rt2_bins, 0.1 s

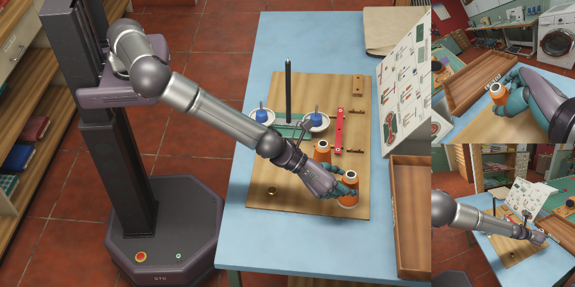R 666 -395 96, 74 27 -61, 34 -94 0, 38, tips 15 10 124, 15 83 126, 6 43 74, -10 40 66, -21 39 59. Base. Camera 465 -1248 1186, -10 68 -73, 99 3 -11

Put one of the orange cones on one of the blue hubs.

0 128 128 128 128 128 128 150 128 128 128 128 128 129 128 128 128 128 128 128 128 128 128 128 128 128
